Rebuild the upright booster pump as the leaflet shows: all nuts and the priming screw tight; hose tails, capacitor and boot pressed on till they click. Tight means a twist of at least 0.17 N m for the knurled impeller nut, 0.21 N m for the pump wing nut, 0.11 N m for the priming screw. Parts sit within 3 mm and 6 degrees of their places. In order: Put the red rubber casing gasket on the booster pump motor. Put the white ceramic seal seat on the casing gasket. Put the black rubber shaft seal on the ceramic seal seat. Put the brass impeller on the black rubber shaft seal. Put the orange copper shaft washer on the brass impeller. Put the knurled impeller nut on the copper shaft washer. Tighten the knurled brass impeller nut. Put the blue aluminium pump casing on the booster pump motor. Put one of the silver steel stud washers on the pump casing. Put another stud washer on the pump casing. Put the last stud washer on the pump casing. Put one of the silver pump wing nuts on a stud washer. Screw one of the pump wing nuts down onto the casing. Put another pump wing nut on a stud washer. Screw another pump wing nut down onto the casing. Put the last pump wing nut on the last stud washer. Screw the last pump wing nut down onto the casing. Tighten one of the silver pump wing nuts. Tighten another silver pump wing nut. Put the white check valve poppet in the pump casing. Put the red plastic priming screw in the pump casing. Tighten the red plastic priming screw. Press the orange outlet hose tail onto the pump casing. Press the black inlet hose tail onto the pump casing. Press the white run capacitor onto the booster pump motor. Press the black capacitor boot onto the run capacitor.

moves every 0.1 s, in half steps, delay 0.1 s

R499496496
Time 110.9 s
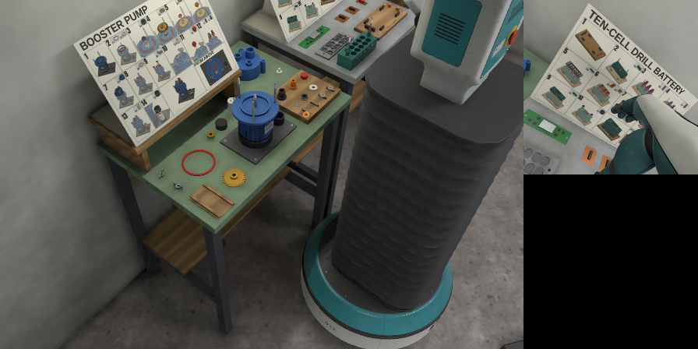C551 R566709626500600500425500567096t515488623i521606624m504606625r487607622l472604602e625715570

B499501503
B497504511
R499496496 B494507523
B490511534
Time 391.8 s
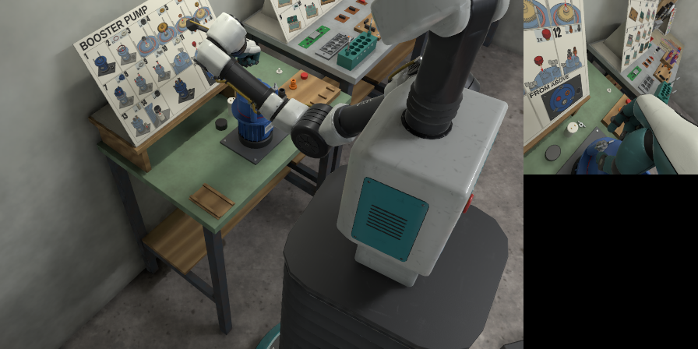C551 R481725524494600501544502590019t515523624i515571625m507543573r490541566l479539560e528705449

R504524497
R504506497500500500500
hold
hold
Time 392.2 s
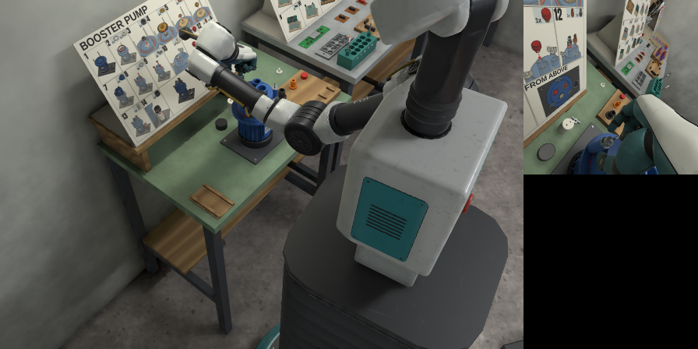C551 R481730524500600500548500588019t515523624i515571625m507543573r490541566l479539560e526704449

hold
R499498497
R503498495
R515496483
R521496470
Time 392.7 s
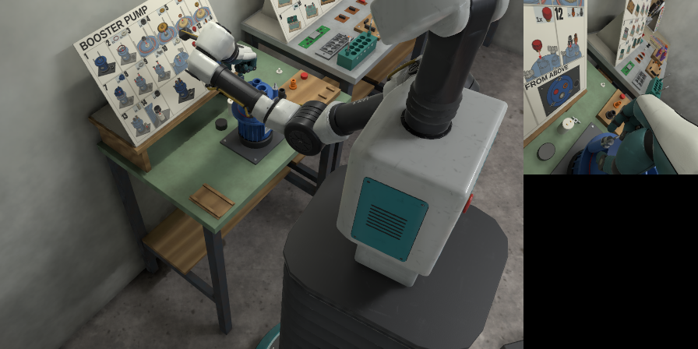C551 R481730523500600500547500588019t515523624i515571625m507543573r490541566l479539560e526704449

R517496461
R504496460i500499500
R487496463m500500501
R474498472i500496500
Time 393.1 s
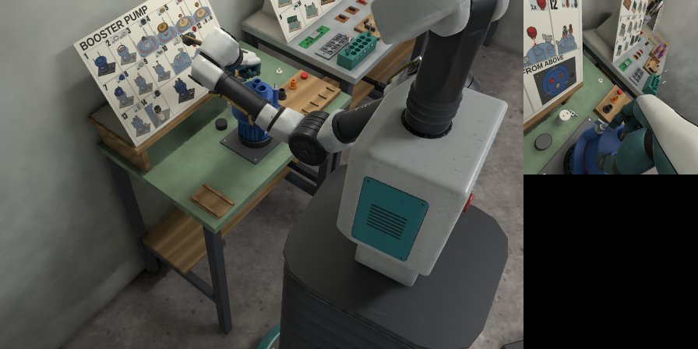C551 R483730517500600501547500588020t515523624i515574626m507543574r490541566l479539560e529708445

R465498485
R462498501499500502500i501493499
R467496517i502493499
R474496532i502495499
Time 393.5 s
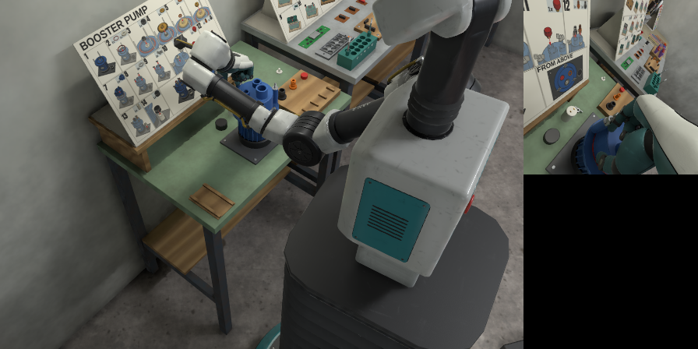C551 R478730515500600500548500588019t515523624i514571625m507543574r490541566l479539560e525706443

R492498539i501498500
R511498537i500501500
R528498525i500503501
R538496509i499506501
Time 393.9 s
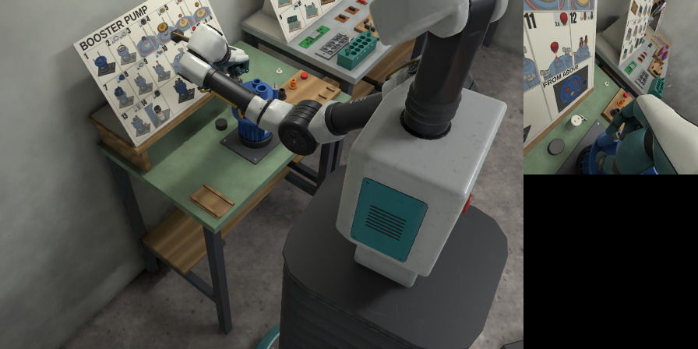C551 R476730521500600500548500588015t515523624i516564624m507543574r490541566l479539560e523702447

R539496492i499507501
R535496479i499507501
R521498466i499506501
R507498459
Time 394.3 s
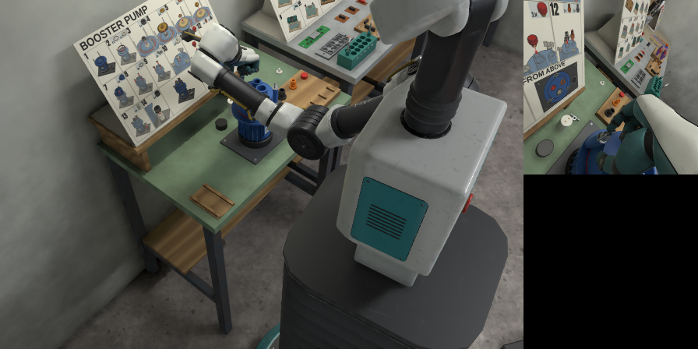C551 R483730521499600500547500588019t515524624i516571626m507543574r490541566l479539560e528706448

R488496461i499500500
R477498469
R466496483i499495499
R461498497i500493499
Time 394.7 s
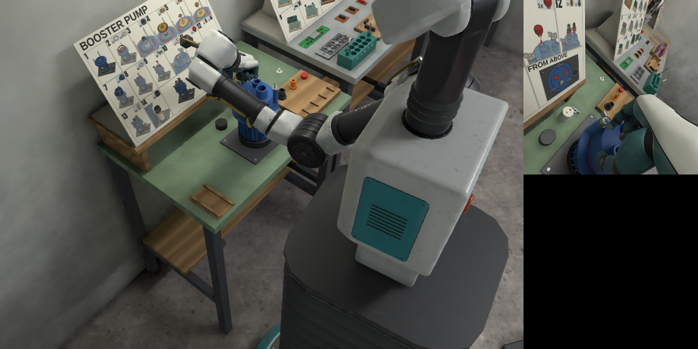C551 R482730516500600500548500588022t515524624i514577626m507543574r490541566l479539560e528708443

R464496514i501492499
R470496530i501493499
R485498540
R503500539i501499500
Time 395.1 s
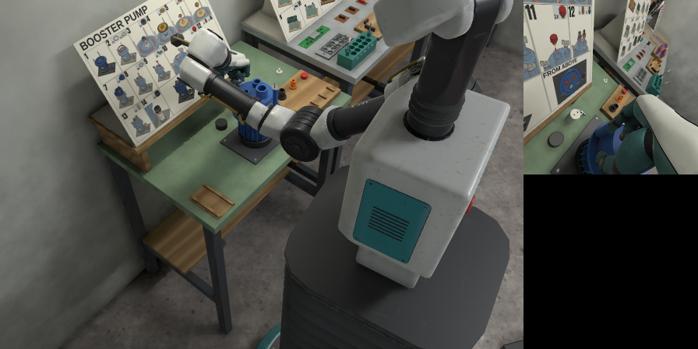C551 R476730518500600500548500588017t515523624i515567624m507543574r490541566l479539560e523703444

R524498529i500502501
R535496515i500504501
R540496495i499505501
R536496482i499506501
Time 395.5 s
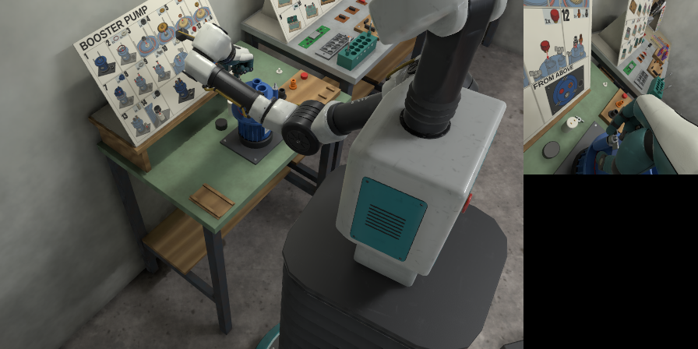C551 R480730523500600500547500588016t515524624i516566625m507543574r490541566l479539560e525703448

R525496468i499506501
R510496461
R491498458
R478498467
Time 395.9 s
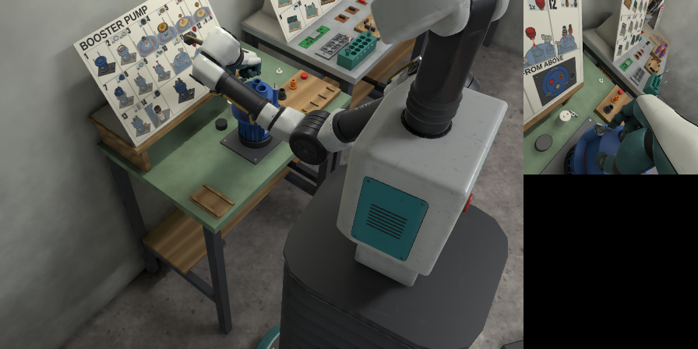C551 R484730519499600500547500588020t515524624i515574626m507543574r490541566l479539560e529708445

R468498480i500496499
R462496495i500494499
R463496511i501492499
R467496526i501493499
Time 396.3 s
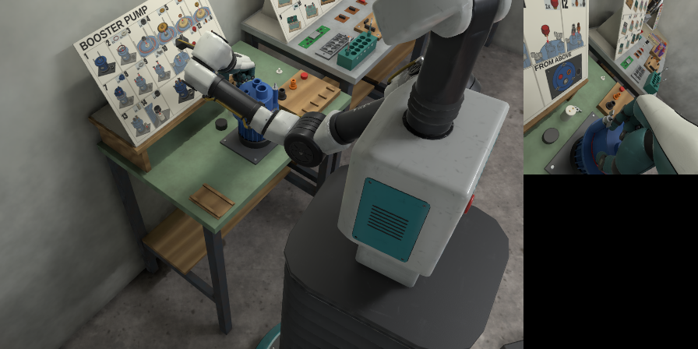C551 R479731515501600500548500587020t515523624i514574625m507543574r490541566l479539560e526706443

R482498538i501495500
R501500538
R521498530i501502501
R534496517i500504501
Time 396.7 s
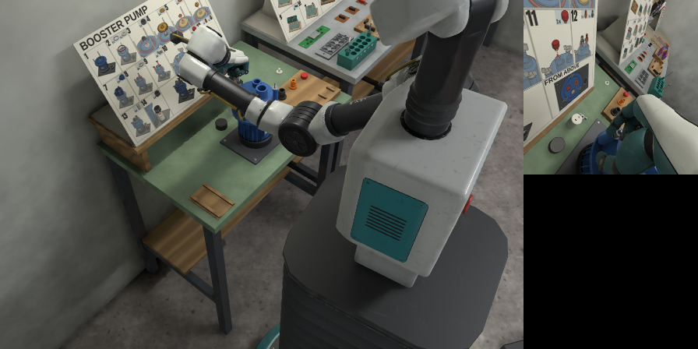C551 R476731521500600500548500588015t515523624i515564625m507543574r490541566l479539560e523702447

R540496500i500506501
R536496484i499507501
R526496470
R514496462i498505500
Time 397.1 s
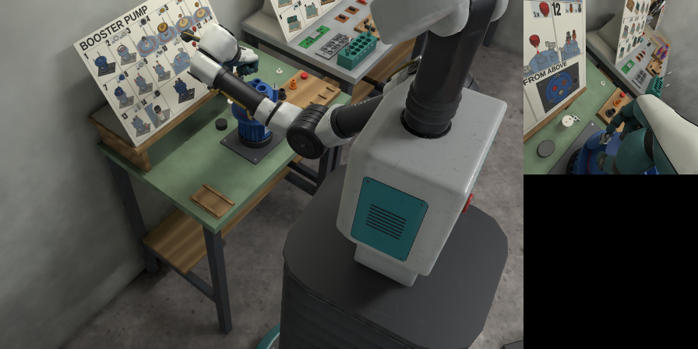C551 R483731522499600500547500588018t515524624i516570626m507543574r490541566l479539560e528705448

R496498458
R482498464
R467498477i500496499
R461496492i500494499
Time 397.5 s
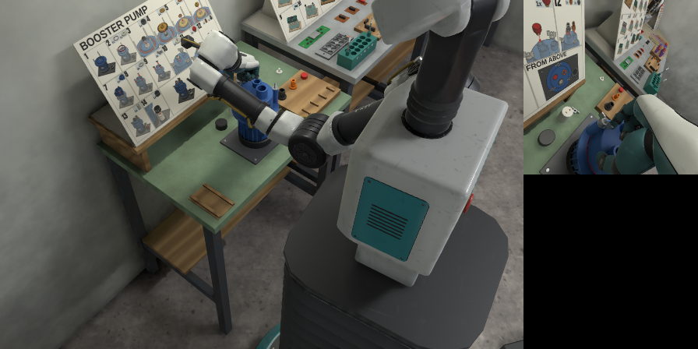C551 R483731516499600500547500588021t515524624i514577626m507543574r490541566l479539560e528708443

R463496509i501492499
R468496525i501493500
R480496537i501495500
R496500540
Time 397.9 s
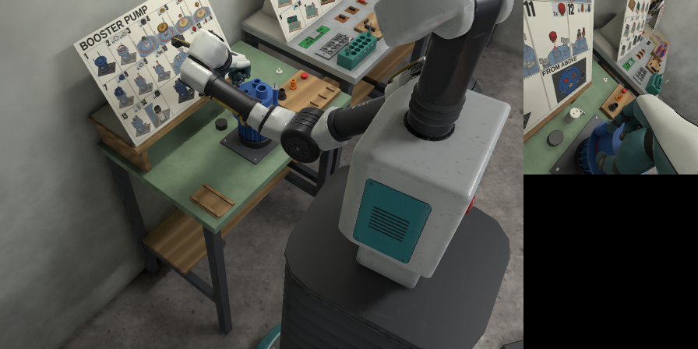C551 R477730516500600500548500588018t515523624i515569625m507543574r490541566l479539560e524704444

R517498533
R527496522i500503501
R522496509i500505501
Ri500505501
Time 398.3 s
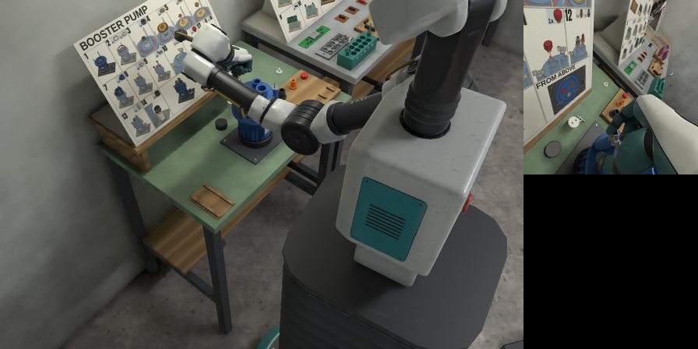C551 R479731523500600500547500588016t515524624i516566625m507543574r490541566l479539560e525703448

R502496496i499505500
Ri499505500
hold
Ri499504501
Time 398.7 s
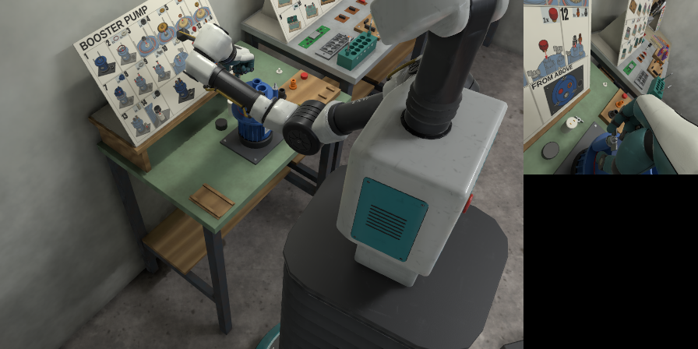C551 R479731523500600500547500588018t515524624i516569625m507543574r490541566l479539560e525703449

R497494496
R492492494501502498500
R489480495
R495464497i500500499
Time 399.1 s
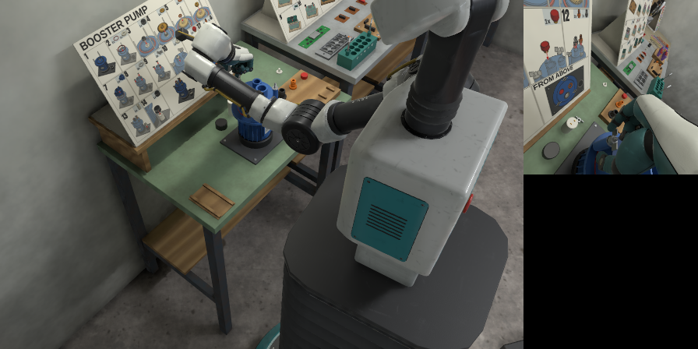C551 R479731523500600500548500588019t515524624i515572626m507543574r490541566l479539560e525703449

R514456518502498505500i500498499
R534464545506496512500
R552478572509494518500
R560490587511492523500
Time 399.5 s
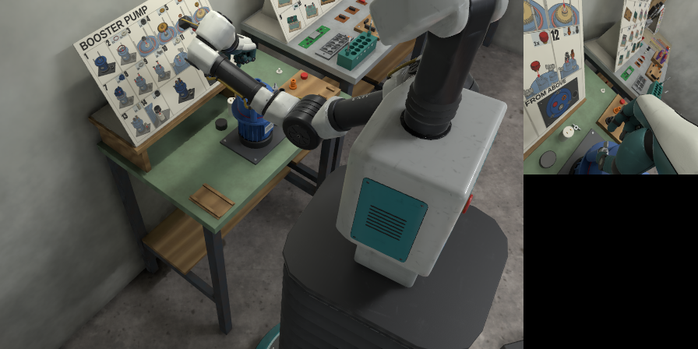C551 R481724529496600502547500588019t515524624i515571625m507543574r490541566l479539560e526702451

R562494588510490525500
R557496583509490522500
R546502565509494518500
R532512544507496512500
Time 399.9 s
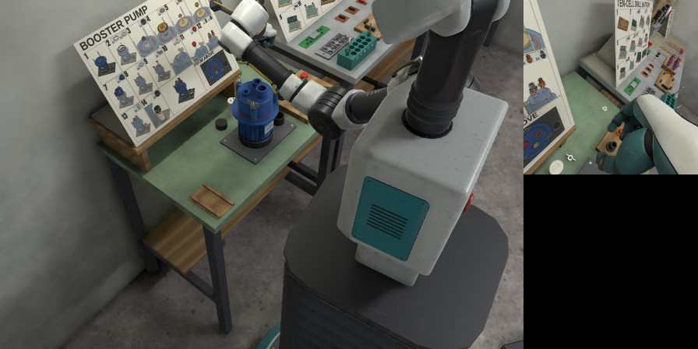C551 R492724546481598507541501591019t515524624i515571625m507543574r490541566l479539560e540705462

R518514522
hold
hold
hold
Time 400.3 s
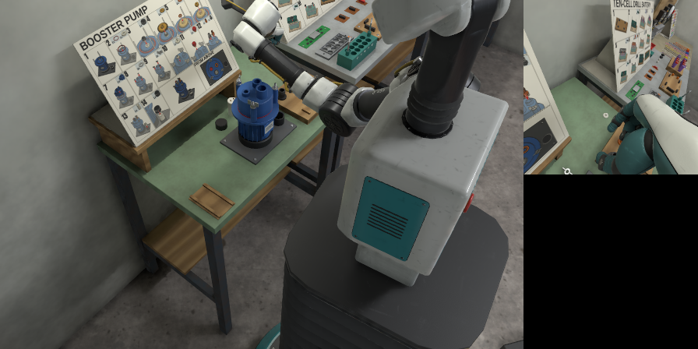C551 R495726550477597509540501592019t515524624i515571625m507543574r490541566l479539560e547706465

R501496498499500502500
R501496498
B499499501
B498497503
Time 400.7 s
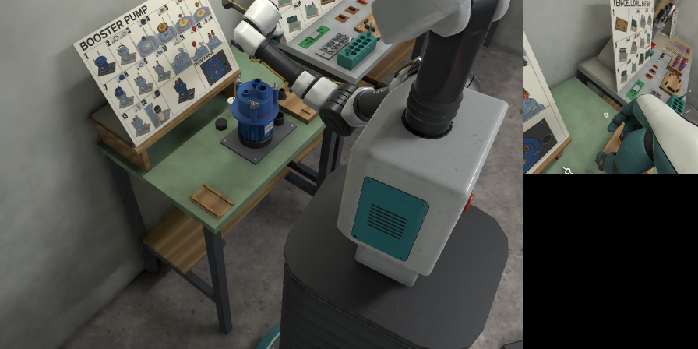C551 R495726551476597509540501592019t515524624i515571625m507543574r490541566l479539560e547706465

B496495505
B493492508
B491489511
B489487514
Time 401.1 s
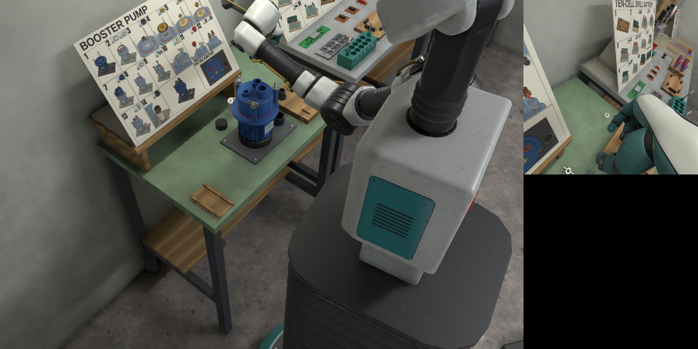C551 R495726550476597509538501592019t515524624i515571625m507543574r490541566l479539560e549706466

B487485516
B485482519
B483479522
B481477524
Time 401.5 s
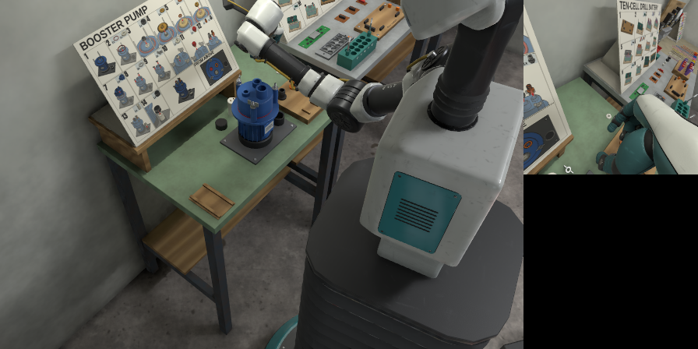C551 R494726550475597507534501594019t515524624i515571625m507543574r490541566l479539560e552706468

B479475526
B478473528
B477471530
B475469531
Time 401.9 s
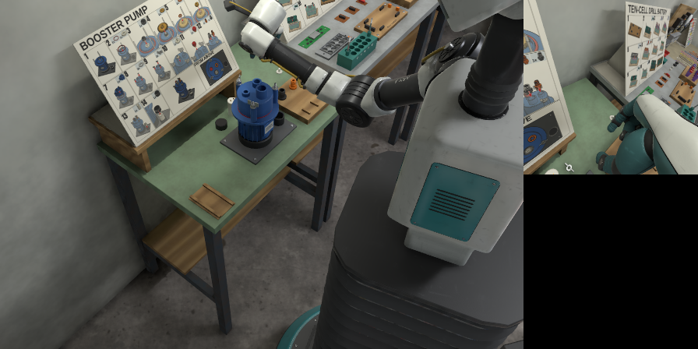C551 R494726550475597506526501596019t515524624i515571625m507543574r490541566l479539560e558706473

B474468533
B472466535
B472464537
B470463538
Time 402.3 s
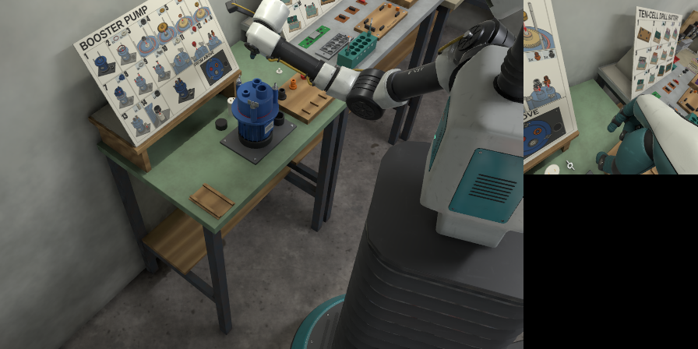C551 R494726550475597503517501599019t515524624i515571625m507543574r490541566l479539560e564706478

B470462539
B469462539
B469460540
B469461540
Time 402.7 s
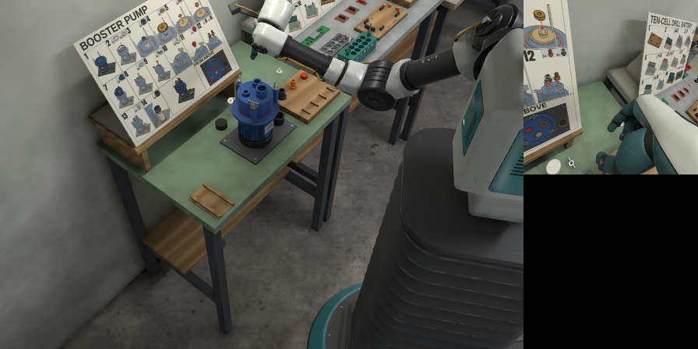C551 R493726549474597500506501600019t515524624i515571625m507543574r490541566l479539560e571706486

B468459542
B467459542
B468460541
B468460541
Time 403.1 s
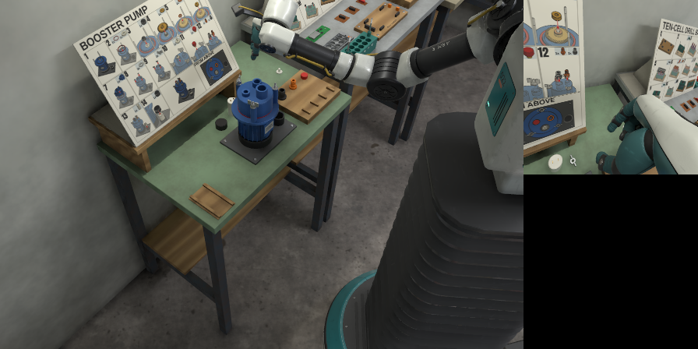C551 R493726549475597497494501600019t515524624i515571625m507543574r490541566l479539560e577706495

B468460541
B469461540
B470462539
B470462539
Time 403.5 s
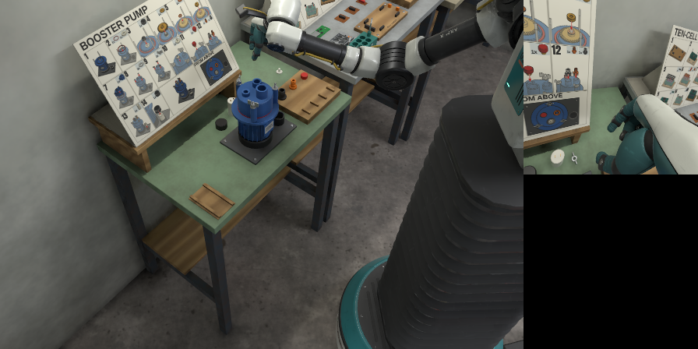C551 R493726548475597495484501599019t515524624i515571625m507543574r490541566l479539560e583706505

B471463538
B472465536
B473467534
B474468533
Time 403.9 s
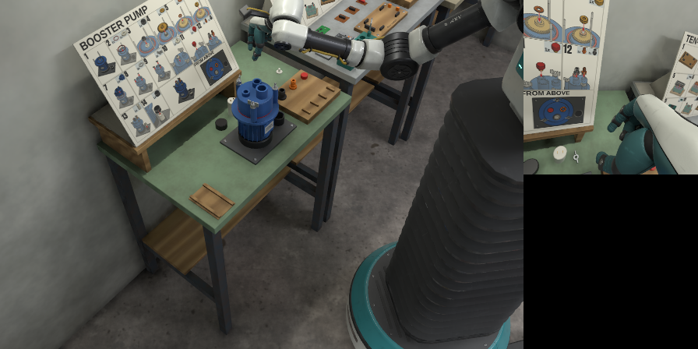C551 R492726548476597491472501596019t515524624i515571625m507543574r490541566l479539560e587706514

B476470531
B477472529
B478474527
B480476525
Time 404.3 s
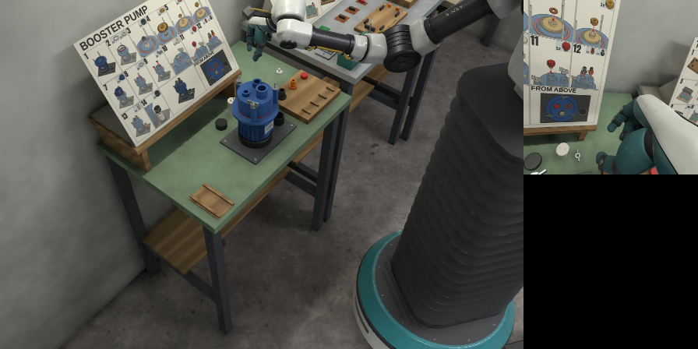C551 R492726547477597489464501593019t515524624i515571625m507543574r490541566l479539560e589706522

B483478522
B484480520
B486483517
B488486516
